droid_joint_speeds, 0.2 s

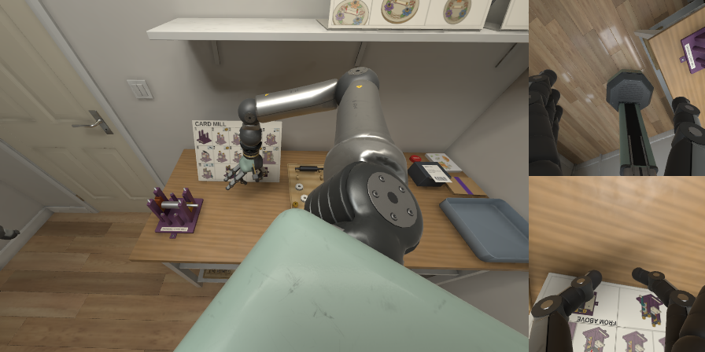R joints 112 75 -126 113 -72 0 72, 433 -425 133, 3 3 -100, 60 80 5, 34, tips 0 -27 145, 23 102 129, 0 25 147, -23 103 129. L joints 132 21 -129 83 -74 41 -126, 594 191 373, 0 0 -100, 0 -100 0, 126, tips 0 76 145, 23 -74 147, 0 -74 147, -23 -74 147. Torso joints 821. Base. Head -54 48. Camera 102 -66 706, 39 -54 -75, -81 -59 0

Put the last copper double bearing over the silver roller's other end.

[0.01, 0.78, -0.03, -0.01, -0.14, -0.25, -0.97, 0.73, 0.000, 0.000, 0.000, 0.000, 0.000, 0.000, 0.000, 0.000, 0.000, 0.000, 0.000, 0.000, 0.00, 0.00, 0.00, -0.01, 0.00, 0.01, -0.01, 0.00, 0.000, 0.000, 0.000, 0.000, 0.000, 0.000, 0.000, 0.000, 0.000, 0.000, 0.000, 0.000, -0.002, 0.000, 0.000, 0.00, 0.00, 0.00]
